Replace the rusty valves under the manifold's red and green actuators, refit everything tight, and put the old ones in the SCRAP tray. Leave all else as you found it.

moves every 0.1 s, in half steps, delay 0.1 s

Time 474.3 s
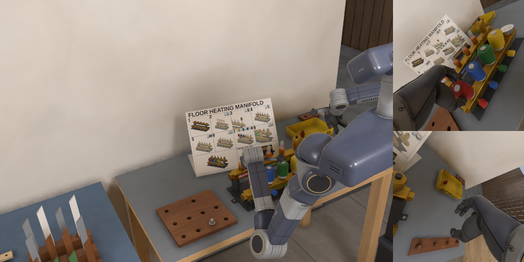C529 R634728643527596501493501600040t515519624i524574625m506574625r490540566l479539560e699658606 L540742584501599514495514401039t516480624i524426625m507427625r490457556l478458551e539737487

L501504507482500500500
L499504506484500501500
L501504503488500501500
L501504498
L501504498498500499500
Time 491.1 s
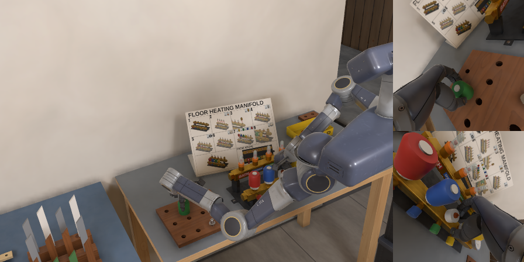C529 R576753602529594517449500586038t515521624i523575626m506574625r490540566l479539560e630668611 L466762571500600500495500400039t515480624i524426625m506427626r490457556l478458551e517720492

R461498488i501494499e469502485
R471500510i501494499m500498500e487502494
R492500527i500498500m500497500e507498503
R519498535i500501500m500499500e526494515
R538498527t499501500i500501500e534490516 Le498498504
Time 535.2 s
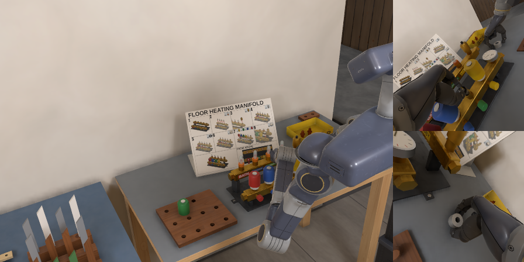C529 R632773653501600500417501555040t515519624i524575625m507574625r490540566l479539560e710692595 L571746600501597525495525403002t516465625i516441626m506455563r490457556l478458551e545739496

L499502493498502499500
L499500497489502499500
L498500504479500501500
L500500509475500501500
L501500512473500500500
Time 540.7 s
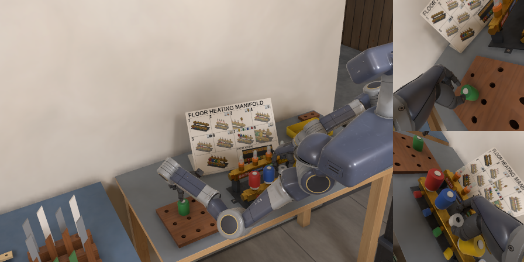C529 R571747601499600500416499554027t515526624i524568625m506568625r490543556l478542551e665677617 L466750570500600500495500400014t515473624i515434625m507457574r490460566l478461559e514717491

hold
hold
hold
R504500502 L504496500
L506496501
hold
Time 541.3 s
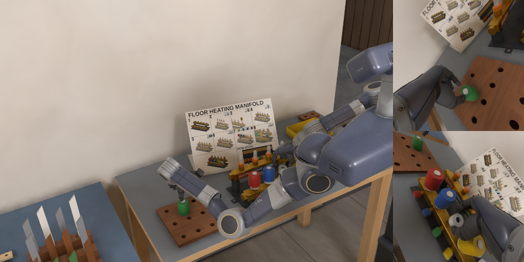C529 R572748601499600500416499554027t515526624i524568625m507568625r490543556l478542551e665677617 L467750571500600500495500400014t515473624i515434625m507457574r490460566l478461559e514717491

hold
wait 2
Lt500504501i500493502m499500506
Lt500517502i501481502m498493525
Lt500530501i504470501m498470545
Lt500532498i508470497m496449541
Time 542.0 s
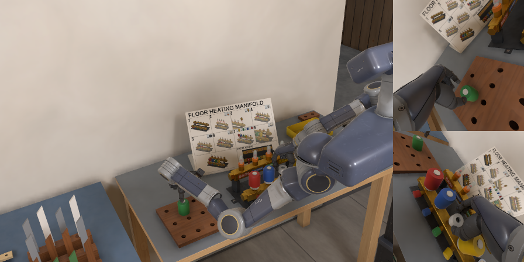C529 R572748601499600500416499554027t515526624i524568625m507568625r490543556l478542551e665677617 L467750571500600500495500400033t515484626i516420628m507454592r490460566l478461559e514717491

Lt501522496i506481496m500453523
Li504491498m503469505
Lm503483500
hold
hold
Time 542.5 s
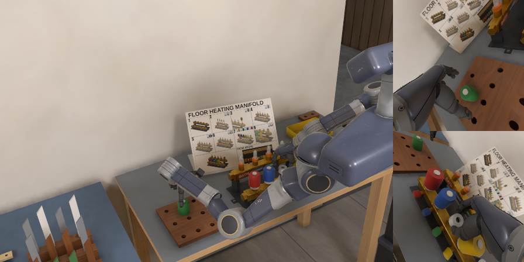C529 R572748601499600500416499554027t515526624i524568625m507568625r490543556l478542551e665677617 L467750571500600500495500400096t515512623i523395624m505396625r490460566l478461559e514717491

hold
R503502499 L500514500t500486501i500512501m500509500
R503506499499500497500 L500530500t500482501i500516501m500513500
R503508499 L501540498t499484501i500514500m500513500
R500510500 L501542498499500502500t499487500i500512500m500512500
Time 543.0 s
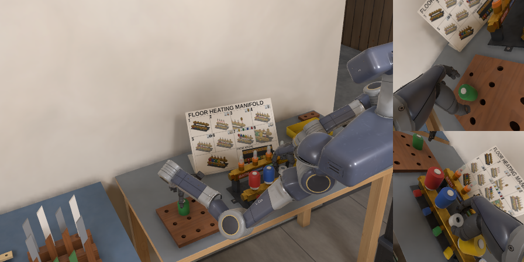C529 R572749602501600500416501554027t515526624i524568625m507568625r490543556l478542551e665678617 L466756571500600500495500400073t515496624i523409625m506406625r490460566l478461559e515718492

R501510498 L503536499t500494500i500506500m500512500
R503508499 L503526499t500495500i500506500m500506500
R503504499 L504514497t500497500i500504500m501505500
R503502499 Lt500497500i500502500m500501500
Lt501489499i500505500m500506499r500500498l501500499
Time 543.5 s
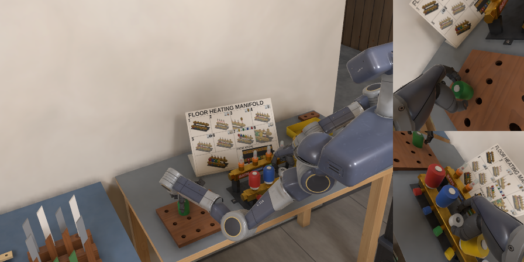C529 R572751602501600500416501554027t515526624i524568625m507568625r490543556l478542551e665679617 L466762571500600500495500400055t515487624i523419625m506417625r490460566l478461559e517720492

Lt500497500i500502500m500502500r500500499l501500500
Rt502518495i498491498m500491497 Lt500502500i501500500r500501500
Rt501506499i499497499m500497499 Lr500500501l500500501
Rt500499500i500501500m500501500 Li500499500
Rt500498500i500502500m500502500
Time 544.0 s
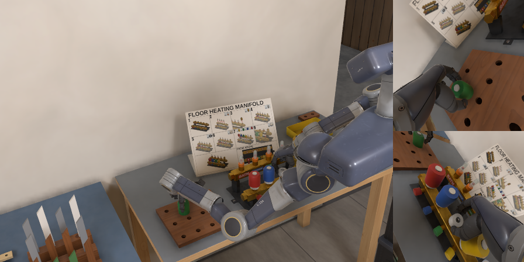C529 R572751602501600500416501554028t515525624i524568625m507568625r490543556l478542551e665679617 L466762571500600500495500400051t515486624i524420625m506420625r490460566l479461559e517720492

Rt500497500i500503500m500503500
Rt500497500i500503500m500503500
hold
Rm500502500r500499502l500499501
R503500499502502501500t500499500r500500504l500498504
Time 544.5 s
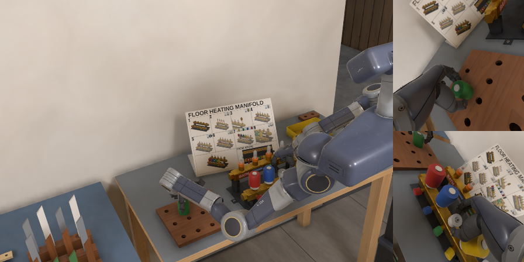C529 R572751602501600500416501554036t515521624i524572625m507572625r490543556l478542551e665679617 L466762571500600500495500400052t515486624i523420625m506420625r490460566l479461559e517720492

R501502503506512496500r500499504l501497504
R500504504512520493500i499501500r500498507l501499505
R491502500515524492500e441504498
R484500492514524489500r500499504l500501503
R489498481513524486500l500500502
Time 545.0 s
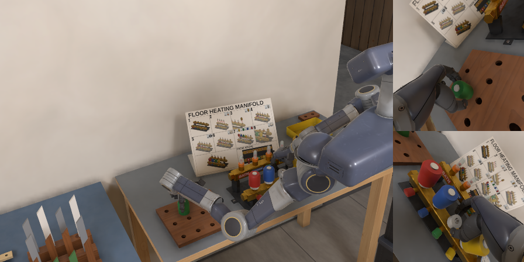C529 R571752602506599508425500566039t515520624i523573625m507573625r490540564l478539557e657681616 L466762571500600500495500400052t515486624i523420625m506420625r490460566l479461559e517720492

R503498475513524486500
R523500484513524486500
R536500499513524486500l501500501
R533502518512524484500m499496499
R521502530510522485500e474492494
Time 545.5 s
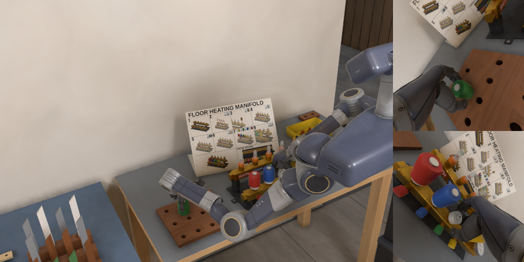C529 R574751600521596517442499581042t515520624i524579625m507576626r490540565l479539559e642682614 L466763571500600500495500400052t515486624i523420625m506420625r490460566l479461559e517720492

R496502527505514489500i499493500
R472500517i500497500
R462500495i500499500m500501500r500500501
R466500477i500501500
R483498465t504504500
